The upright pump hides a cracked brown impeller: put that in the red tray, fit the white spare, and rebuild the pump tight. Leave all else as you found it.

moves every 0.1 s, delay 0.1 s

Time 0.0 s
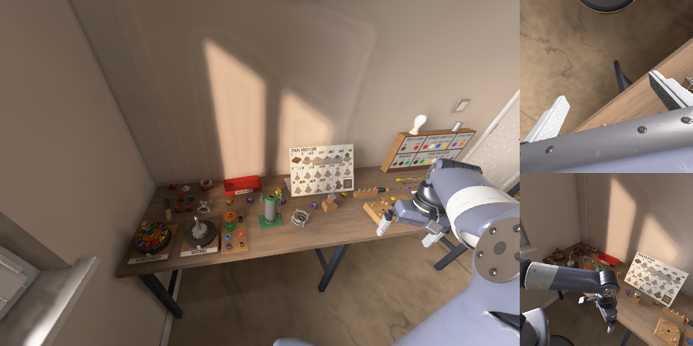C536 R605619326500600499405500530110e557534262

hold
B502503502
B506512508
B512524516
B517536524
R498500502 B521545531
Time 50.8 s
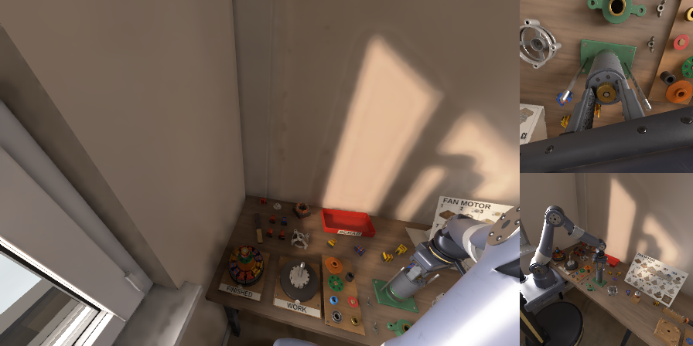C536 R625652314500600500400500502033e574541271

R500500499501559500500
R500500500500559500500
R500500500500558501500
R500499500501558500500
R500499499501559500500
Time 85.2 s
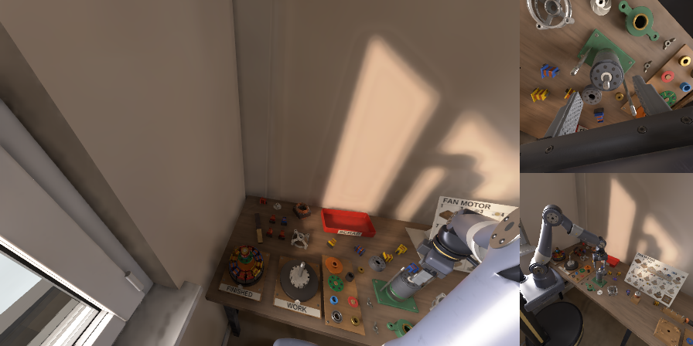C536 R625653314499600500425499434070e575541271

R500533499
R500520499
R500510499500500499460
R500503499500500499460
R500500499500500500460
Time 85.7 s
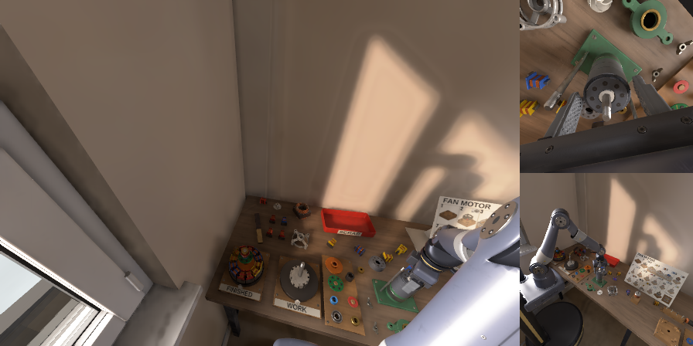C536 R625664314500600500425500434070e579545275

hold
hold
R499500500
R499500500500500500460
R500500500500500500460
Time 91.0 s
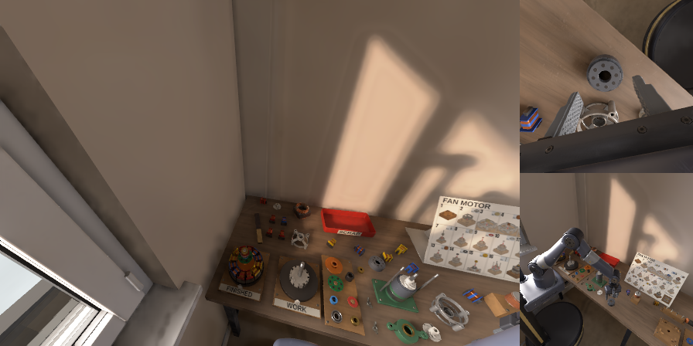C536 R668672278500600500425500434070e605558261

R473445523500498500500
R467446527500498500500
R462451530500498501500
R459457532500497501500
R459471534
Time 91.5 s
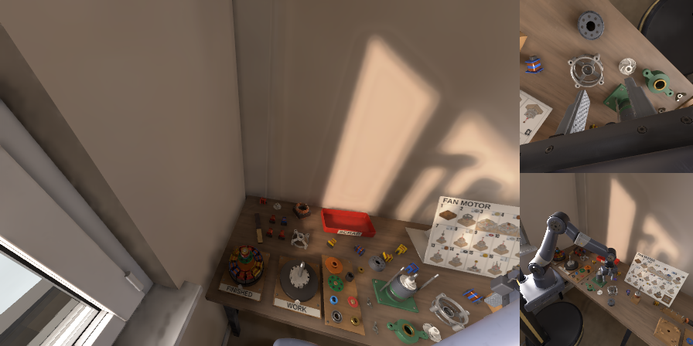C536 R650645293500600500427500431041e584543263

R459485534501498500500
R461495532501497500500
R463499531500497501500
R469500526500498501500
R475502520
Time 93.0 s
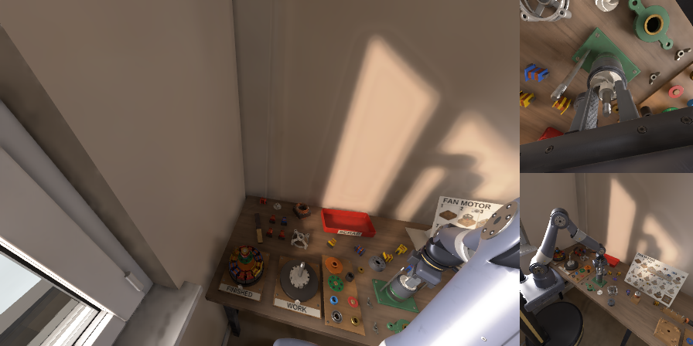C536 R625662314500600500431500427021e579544274

hold
hold
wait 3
R499491500
R499480500
R500466499
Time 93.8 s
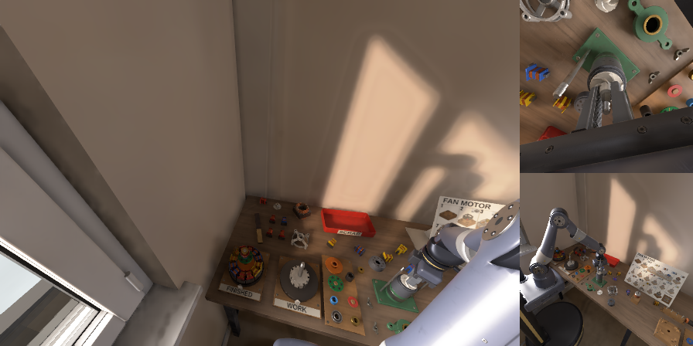C536 R625658314500600500431500427015e577543273

R500457499
R500463499
R499477501
R500489507
R501497514
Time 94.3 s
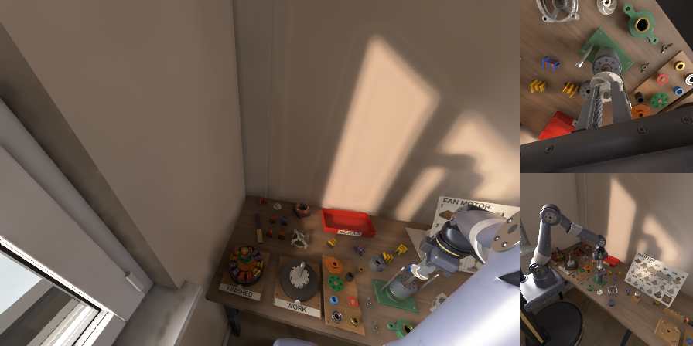C536 R625643315500600500431500427015e571539268

R502500527
R502501538
R502506546
R502515549
R503531551
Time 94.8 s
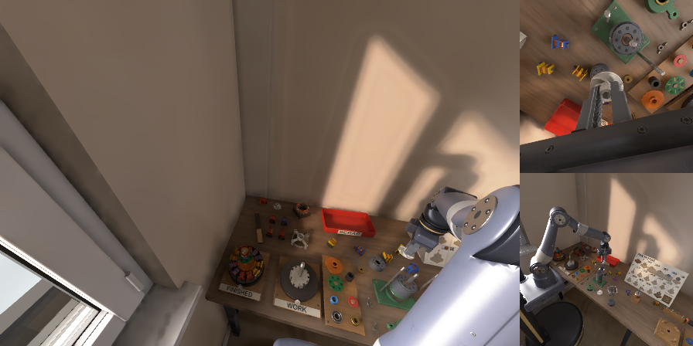C536 R626646336500600500431500427015e577546281

R503545551
R503554546
R502557538
R501558525
R501555513
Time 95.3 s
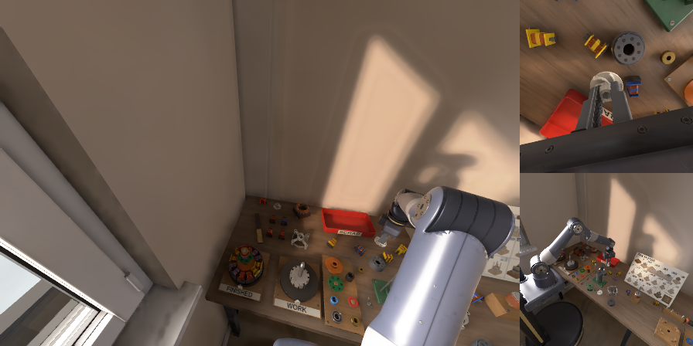C536 R628674358500600499431499427015e586566302

R501544505
R500531501
R500518499
R500510498
R500504499
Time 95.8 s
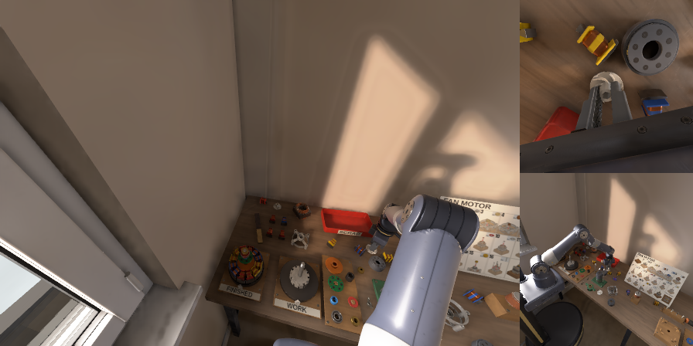C536 R628690359500600500431500427015e590575307

hold
hold
R500500499500500500515
hold
hold
hold
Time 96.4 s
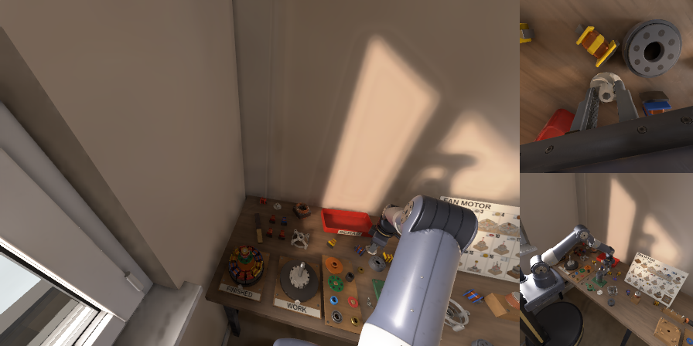C536 R628690359500600500431500427030e590576307

hold
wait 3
R499491499
R499481499
R499466499
R500455498500500500540
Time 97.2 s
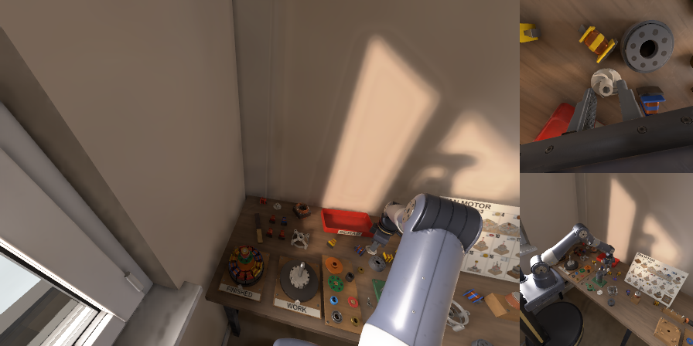C536 R628683359500600500431500427030e588571305

R500447494
R499446487500501500500
R498445473500502500500
R497445459500503501500
R497450448499503501500
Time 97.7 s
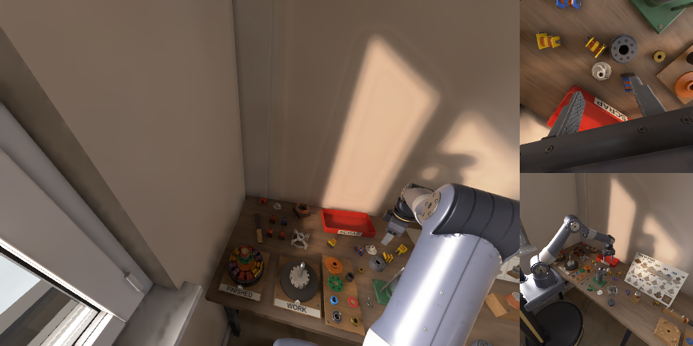C536 R627654348500600501429500429070e581553290

R497458443499503500500
R496472441500503500500
R496487443500504500500
R498499452499503500500
R499506464499502500500
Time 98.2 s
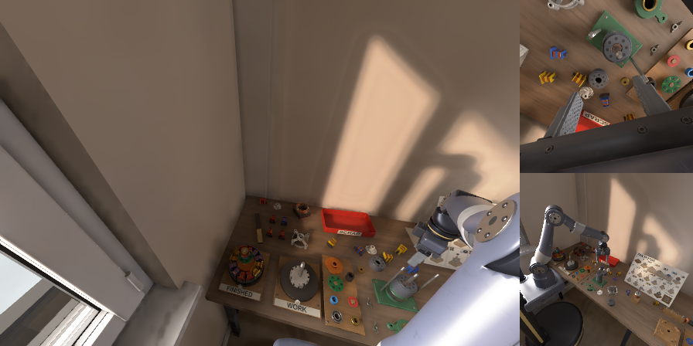C536 R625641320500600501425501433070e571540270

R499520479
R499534491
R500546498
R500549499
R500542500
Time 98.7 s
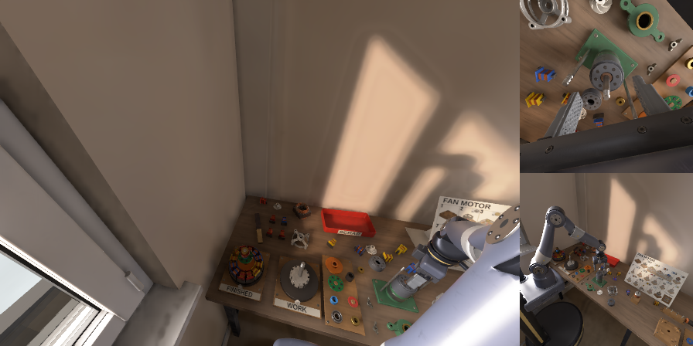C536 R625660314500600500425500434070e578543274

R500530500
R500517499
R500508499500500500460
R500503500500500500460
R500501500500500500460
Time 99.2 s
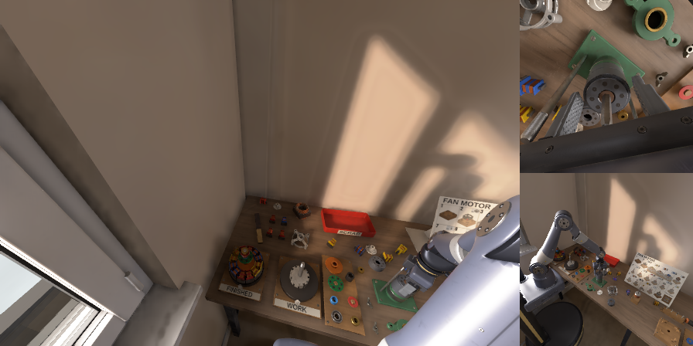C536 R625670314500600500425500434059e582547278

R500499500500500500460
R500499499500500500490
R499499499500500500490
R499500499500501500490
hold
hold
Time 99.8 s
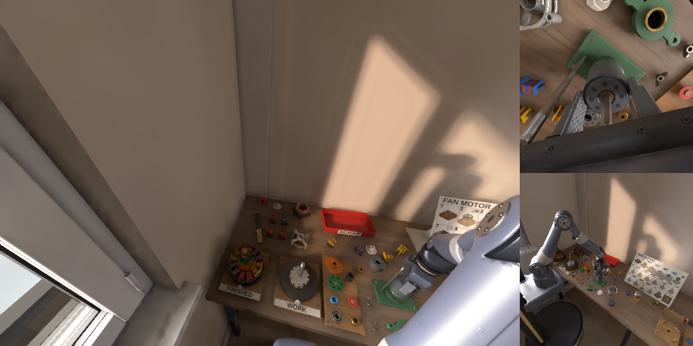C536 R625670314500600500424500435057e582547278

R500499500
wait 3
R500491499
R500480499
R500464499
R499451499
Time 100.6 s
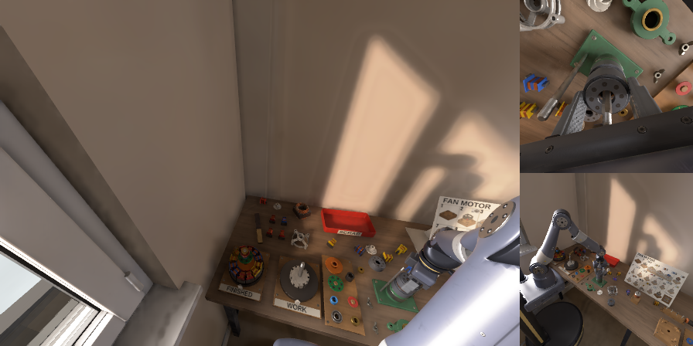C536 R625661314500600500424500435057e578544274

R499445499
R500449500
R503462498
R508477496
R517489492
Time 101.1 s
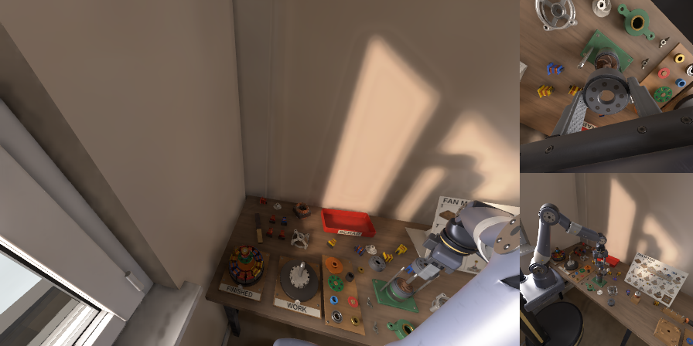C536 R627638313500600500424500435057e570538266

R525497489
R534501484
R543500481
R549500477
R552500476
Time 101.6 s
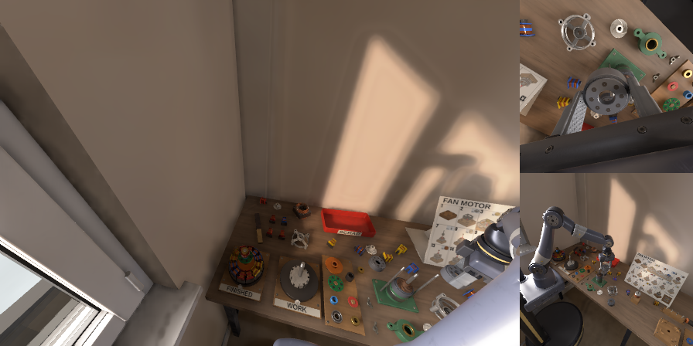C536 R644638306499600500424499435057e578541266

R555501475
R555504475
R555515475
R553529476
R548544479
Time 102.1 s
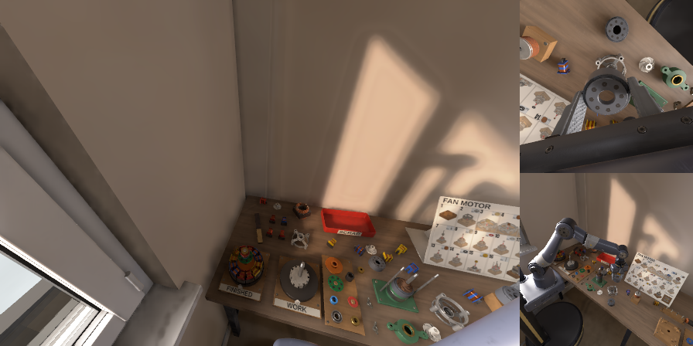C536 R676645291499600500424499435057e602556265

R541553481
R532558485
R524558489
R515557494
R507554497
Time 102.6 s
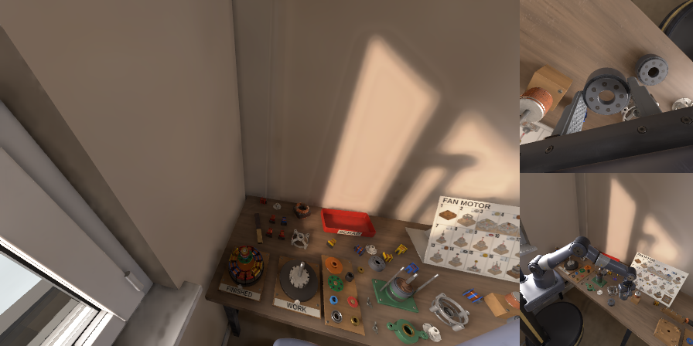C536 R692675283499600500424499435057e620577264

R502543500
R499530501
R499518501
R499510500
hold
